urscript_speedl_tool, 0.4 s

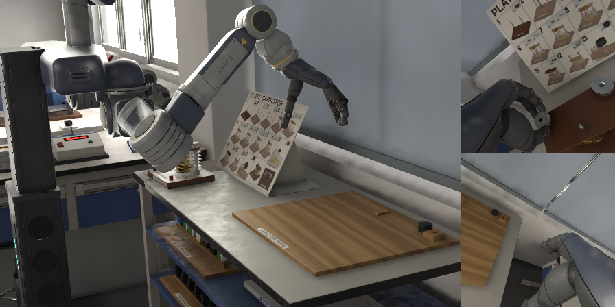R 156 292 1430, 0 100 0, 99 0 15, 96, tips 15 -12 123, 21 106 124, 4 106 125, -13 107 122, -28 104 102. L -195 514 2372, 0 100 0, -88 0 -48, 20, tips 16 -29 124, 23 -64 125, 6 -63 125, -10 -42 56, -22 -41 51. Base. Camera 651, -1 24 97, 100 5 0

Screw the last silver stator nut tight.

speedl(in_tool([0.000, 0.001, 0.000, 0.00, 0.00, 0.00]), a=5) # right
rq_move(0) # right
set_thumb([0.000, 0.000, 0.000]) # right
set_index([0.000, 0.000, 0.000]) # right
set_middle([0.000, 0.000, 0.000]) # right
set_ring([0.000, 0.000, 0.000]) # right
set_little([0.000, 0.000, 0.000]) # right
speedl(in_tool([0.000, 0.000, 0.000, -0.01, 0.00, 1.45]), a=5) # left
rq_move(242) # left
set_thumb([0.000, 0.000, 0.000]) # left
set_index([0.000, 0.000, 0.000]) # left
set_middle([0.000, 0.000, 0.000]) # left
set_ring([-0.001, -0.003, -0.001]) # left
set_little([0.000, 0.000, 0.000]) # left
set_base([0.000, 0.000, 0.000])
